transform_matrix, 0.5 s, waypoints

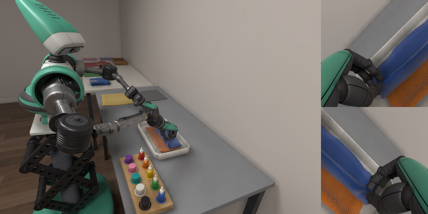R 505 -340 895, 12 -1 -99, 98 18 11, 1, tips 17 42 123, 24 59 125, 7 57 125, -10 43 56, -22 42 51. L 509 -124 897, 13 -1 -99, -96 25 -13, 0, tips 18 -46 122, 25 -59 125, 5 -54 124, -10 -43 56, -22 -42 51. Base. Camera 116 -1014 1446, 40 81 -43, 90 -42 5
right matrix: -0.173 0.978 0.117 0.505 0.984 0.175 -0.006 -0.340 -0.026 0.114 -0.993 0.895; gripper: 0.001; thumb: 0.017 0.042 0.123; index: 0.024 0.059 0.125; middle: 0.007 0.057 0.125; ring: -0.010 0.043 0.056; little: -0.022 0.042 0.051
left matrix: -0.246 -0.961 0.127 0.509 -0.969 0.246 -0.014 -0.124 -0.018 -0.127 -0.992 0.897; gripper: 0.000; thumb: 0.018 -0.046 0.122; index: 0.025 -0.059 0.125; middle: 0.005 -0.054 0.124; ring: -0.010 -0.043 0.056; little: -0.022 -0.042 0.051
base: 0.000 0.000 0.000

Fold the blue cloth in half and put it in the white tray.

right matrix: -0.173 0.974 0.144 0.480 0.985 0.175 -0.006 -0.340 -0.031 0.141 -0.990 0.873; gripper: 0.000; thumb: 0.018 0.064 0.112; index: 0.021 0.044 0.119; middle: 0.005 0.045 0.119; ring: -0.011 0.044 0.055; little: -0.021 0.041 0.052
left matrix: -0.243 -0.956 0.164 0.486 -0.970 0.244 -0.017 -0.123 -0.024 -0.163 -0.986 0.875; thumb: 0.019 -0.064 0.112; index: 0.022 -0.044 0.119; middle: 0.006 -0.044 0.119; ring: -0.011 -0.043 0.056; little: -0.021 -0.042 0.051
